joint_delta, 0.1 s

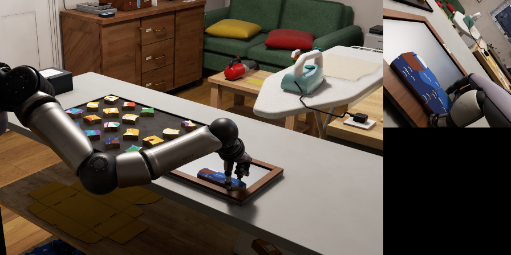R joints 137 130 71 83 -104 -72 -29, 243 -635 872, -1 0 -100, 95 -30 -1, 27, tips 12 11 105, 12 64 105, 5 38 53, -8 36 47. Torso joints 742. Base. Camera -913 -849 1522, 88 26 -39, 29 -96 3

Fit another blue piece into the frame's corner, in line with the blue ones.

R500500500500500500500499t500500500i500500500m500500500r500499500 B500500500
